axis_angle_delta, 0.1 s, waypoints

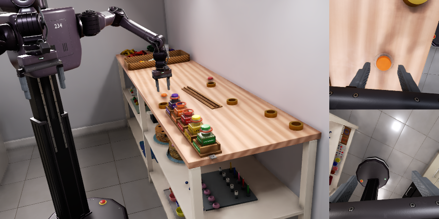R 463 -216 360, 0 0 -100, 0 -100 0, 110. L 114 631 57, 0 0 -100, -47 -88 0, 55. Base. Camera 1452 -619 639, -68 63 -36, 70 70 -10

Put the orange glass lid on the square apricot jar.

right position: 0.1 0.0 0.0; rotation: 0.65 -0.76 0.01 0.1
left position: -0.3 0.3 -0.4; rotation: 0.96 0.23 0.14 0.2
base: 0.0 0.0 0.0
